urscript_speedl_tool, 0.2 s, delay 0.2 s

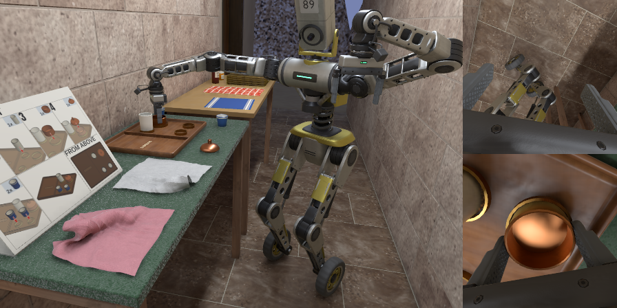R -344 437 1501, 0 100 0, -37 0 93, 76. L 362 207 934, 0 100 0, -100 0 5, 110. Base. Camera 480, 1 38 92, 100 -1 0

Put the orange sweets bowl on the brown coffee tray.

speedl(in_tool([0.000, 0.000, 0.003, 0.00, 0.00, 0.00]), a=5) # right
rq_move(95) # right
speedl(in_tool([0.000, 0.000, 0.000, 0.00, 0.00, 0.00]), a=5) # left
rq_move(0) # left
set_base([0.000, 0.000, 0.00])
